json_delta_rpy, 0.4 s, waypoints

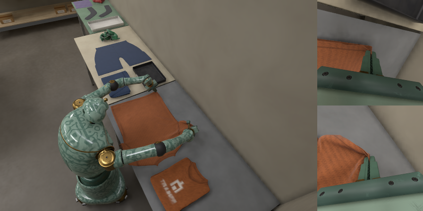R 829 -246 847, 71 40 -58, 71 -44 55, 3. L 787 266 851, 45 -3 -89, 89 -9 45, 2. Base. Camera 72 -771 2193, 37 50 -78, 83 -55 4

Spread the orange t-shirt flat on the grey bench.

{"right": {"position": {"x": 15.5, "y": 1.7, "z": 4.0}, "rotation": {"roll": -0.9, "pitch": -3.5, "yaw": -4.0}}, "left": {"position": {"x": 8.9, "y": -1.1, "z": 0.0}, "rotation": {"roll": -0.5, "pitch": -3.0, "yaw": 0.0}, "grip": 0.01}, "base": {"forward": 0.2, "left": -0.1, "turn_left": 0.0}}
